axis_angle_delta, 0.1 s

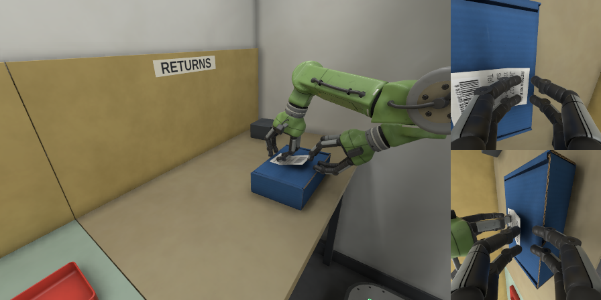R 375 20 898, 82 0 -57, -57 -4 -82, 18, tips 18 -15 146, 18 18 146, -18 15 146, -18 -15 147. L 500 22 890, 32 0 -95, 95 0 32, 14, tips 19 15 147, 18 -15 147, -18 -15 147, -18 15 146. Base. Camera 211 627 1207, 59 -69 -41, -78 -63 -7

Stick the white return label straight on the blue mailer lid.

right position: -2.2 -1.7 0.9; rotation: 0.21 0.45 -0.87 0.2; gripper: 4.2; thumb: 0.0 -1.4 0.0; index: 0.0 1.5 0.0; middle: 0.0 1.5 0.0; ring: 0.0 -1.4 0.0
left position: -0.8 0.1 -0.7; rotation: 0.66 0.69 0.30 0.3; gripper: 2.0; thumb: 0.0 0.0 -0.1; index: 0.0 -0.6 0.2; middle: 0.0 -0.6 0.2; ring: 0.0 0.0 0.0
base: 0.0 0.0 0.0
